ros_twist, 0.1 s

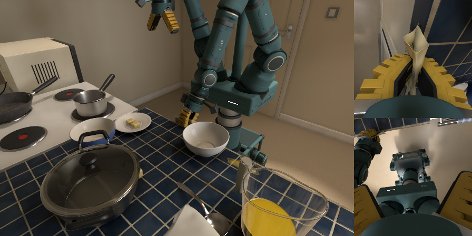R 455 -93 334, 0 0 -100, 0 -100 0, 87. L 505 70 12, 40 -15 -90, 92 5 40, 0. Camera 1022 540 456, -61 -61 -51, -70 72 -2

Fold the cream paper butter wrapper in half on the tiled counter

right_twist: {linear: {x: 0.000, y: 0.000, z: 0.000}, angular: {x: 0.00, y: 0.00, z: 0.00}}
right_gripper: {position: 0.087}
left_twist: {linear: {x: 0.007, y: -0.002, z: 0.005}, angular: {x: 0.00, y: -0.07, z: 0.02}}
left_gripper: {position: 0.000}
